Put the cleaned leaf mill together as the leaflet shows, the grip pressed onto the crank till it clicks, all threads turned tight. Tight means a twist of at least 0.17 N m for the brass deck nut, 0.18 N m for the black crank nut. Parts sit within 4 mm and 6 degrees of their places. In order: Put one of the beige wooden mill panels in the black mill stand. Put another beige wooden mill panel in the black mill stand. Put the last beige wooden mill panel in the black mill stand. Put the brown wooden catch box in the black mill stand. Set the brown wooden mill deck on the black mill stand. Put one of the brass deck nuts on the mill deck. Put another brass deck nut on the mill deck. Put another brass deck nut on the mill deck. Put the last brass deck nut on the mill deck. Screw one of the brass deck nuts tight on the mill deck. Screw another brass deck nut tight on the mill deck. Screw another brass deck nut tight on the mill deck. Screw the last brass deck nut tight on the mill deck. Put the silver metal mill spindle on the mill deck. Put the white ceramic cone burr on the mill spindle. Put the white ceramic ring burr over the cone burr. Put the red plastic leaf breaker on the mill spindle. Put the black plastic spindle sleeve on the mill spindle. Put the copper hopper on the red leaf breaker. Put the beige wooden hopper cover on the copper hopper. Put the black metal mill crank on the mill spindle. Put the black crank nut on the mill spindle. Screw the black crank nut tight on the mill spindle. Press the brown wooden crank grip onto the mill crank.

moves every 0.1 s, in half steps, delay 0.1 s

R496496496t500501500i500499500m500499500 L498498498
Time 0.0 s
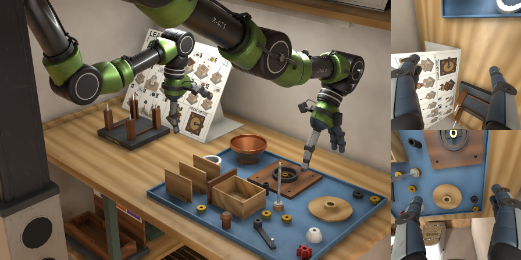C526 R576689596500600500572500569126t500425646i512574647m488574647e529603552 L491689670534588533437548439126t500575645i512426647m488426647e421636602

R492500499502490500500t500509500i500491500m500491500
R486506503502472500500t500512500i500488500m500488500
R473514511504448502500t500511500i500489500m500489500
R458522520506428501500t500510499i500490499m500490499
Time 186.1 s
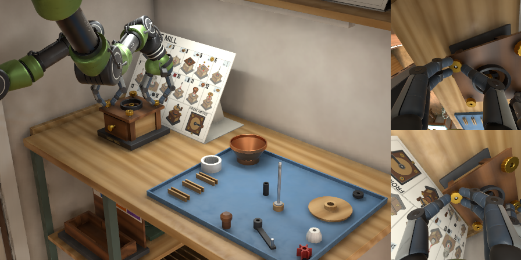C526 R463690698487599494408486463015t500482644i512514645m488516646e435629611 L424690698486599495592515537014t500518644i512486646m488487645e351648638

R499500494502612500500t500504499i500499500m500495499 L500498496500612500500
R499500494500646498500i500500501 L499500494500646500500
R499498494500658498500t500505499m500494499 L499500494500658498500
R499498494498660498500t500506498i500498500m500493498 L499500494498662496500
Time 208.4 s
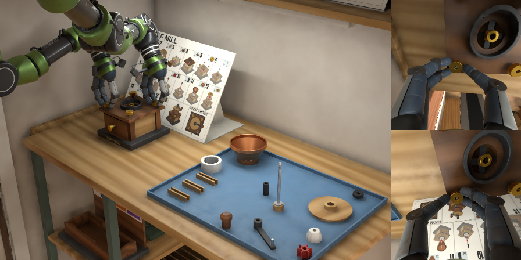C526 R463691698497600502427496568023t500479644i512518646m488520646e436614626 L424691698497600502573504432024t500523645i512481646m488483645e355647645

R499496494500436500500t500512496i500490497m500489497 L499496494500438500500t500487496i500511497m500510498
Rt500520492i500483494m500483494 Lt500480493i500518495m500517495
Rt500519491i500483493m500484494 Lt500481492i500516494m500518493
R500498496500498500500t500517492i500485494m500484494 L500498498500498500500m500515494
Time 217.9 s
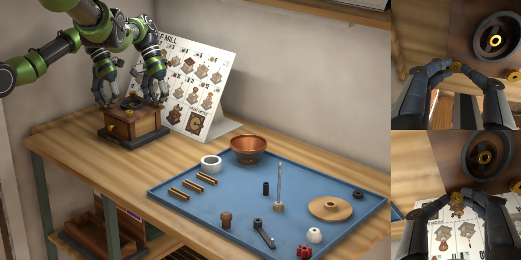C526 R463691698498600502436497577020t500481643i512517645m488520646e437610629 L424691697497600503569504428014t500518644i512485646m488488646e356647645

L502498498500496500500t500503500i500497500m500496500
L502498498500458500500t500504500i500496500m500496500
L502498498500424500500t500499501i500504500m500499500
L500500498500426500500t500495501i500504500m500499500
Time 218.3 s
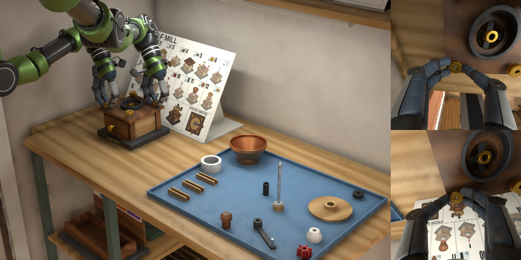C526 R463691698498600502436497577020t500481643i512517645m488520646e437610629 L424691698497600502573504432022t500521644i512481646m488483646e355647644

Lt500492501
L500498496t500501500i500501500
Lt500494497i500507498m500506499
L500500498502500500500t500485493i500514495m500513496
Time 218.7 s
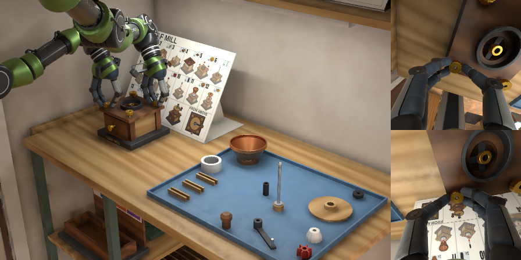C526 R463691698498600502436497577020t500481643i512517645m488520646e437610629 L424691697496600501589504454019t500519646i512484647m488483646e353648642

L500498498502510500500t500482492i500516494m500514495
Ri500498500 L500498496500546500500t500485493i500513494m500510496
L500498496500580500500t500483493i500514494m500511496
L500498496500576500500t500485493m500510496
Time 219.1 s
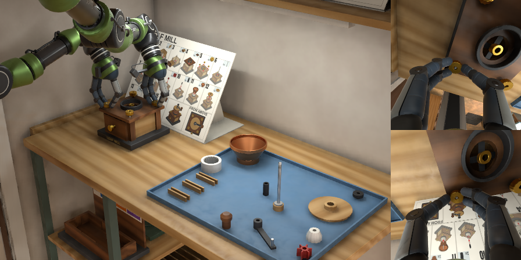C526 R463691698498600502436497577020t500481643i512517645m488520646e437610629 L424691697497600502583504444014t500517644i512486646m488487645e354647643

Ri500498499 Lt500486494i500512495m500508496
L500496498500524498500t500484493i500514494m500509496
Lt500482492i500517493m500511495
Li500518492
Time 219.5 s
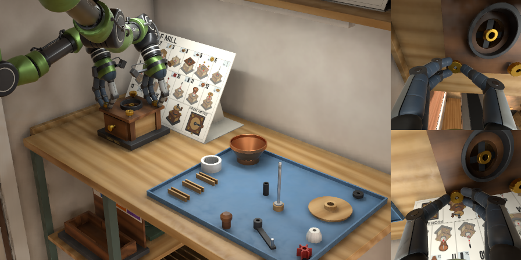C526 R463691698498600502436497577020t500481643i512517645m488520646e437610629 L424691697498600503564504424013t500516644i512485646m488488645e356647645

hold
L502496498500502502500t500486494i500514495m500508497
L502494498509502507500t500495498i500505498m500503499
L504490496515496515500t500501500i500499500m500499500
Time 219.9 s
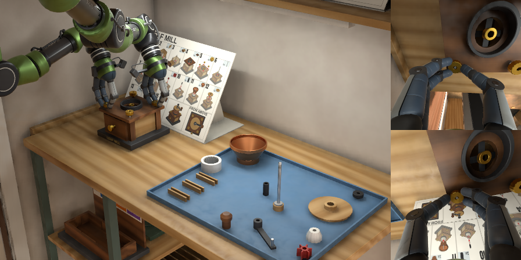C526 R463691698498600502436497577020t500481643i512517645m488520646e437610629 L424691697497600503563505423013t500517644i512485646m488488645e356647646

L504490498515454515500t500502500i500498500m500498500
L504492500509406511500t500503500i500497500m500497500
L502496500505366506500t500503500i500496500m500497500
L502498500502346502500t500503501i500499500m500498501
